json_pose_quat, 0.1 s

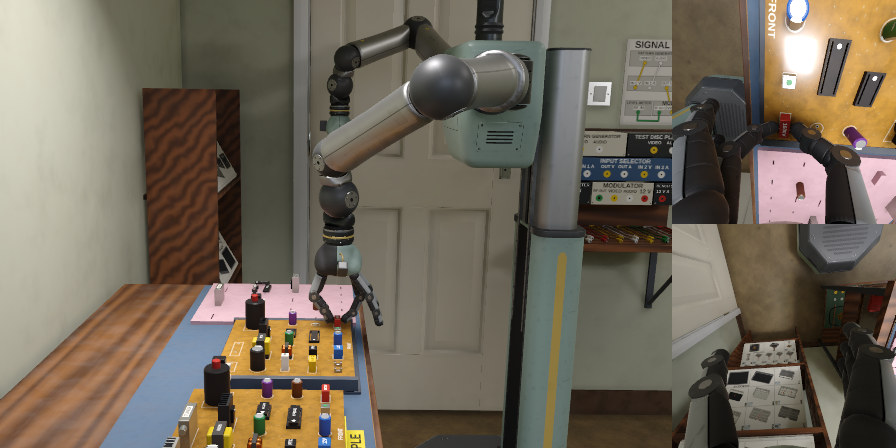R 390 -395 1023, 0 0 -100, 0 100 0, 126, tips 0 -75 145, 23 74 147, 0 74 147, -23 74 147. L 395 341 808, -1 0 -100, 100 1 -1, 13, tips 0 17 144, 23 -79 145, 0 -14 146, -23 -79 144. Base. Camera 410 1599 1237, -1 -98 -19, -100 0 1
{"right": {"position": [0.390, -0.395, 1.023], "rotation": [0.001, 0.000, -1.000, 0.000], "gripper": 0.126, "thumb": [0.000, -0.075, 0.145], "index": [0.023, 0.074, 0.147], "middle": [0.000, 0.074, 0.147], "ring": [-0.023, 0.074, 0.147]}, "left": {"position": [0.395, 0.341, 0.808], "rotation": [0.001, -0.703, -0.711, 0.004], "gripper": 0.013, "thumb": [0.000, 0.017, 0.144], "index": [0.023, -0.079, 0.145], "middle": [0.000, -0.014, 0.146], "ring": [-0.023, -0.079, 0.144]}, "base": [0.000, 0.000, 0.000]}

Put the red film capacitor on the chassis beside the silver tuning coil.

{"right": {"rotation": [0.001, 0.000, -1.000, -0.001]}, "left": {"position": [0.398, 0.334, 0.825], "gripper": 0.026, "thumb": [0.000, 0.023, 0.144], "index": [0.023, -0.093, 0.137], "middle": [0.000, -0.021, 0.146], "ring": [-0.023, -0.093, 0.136]}}
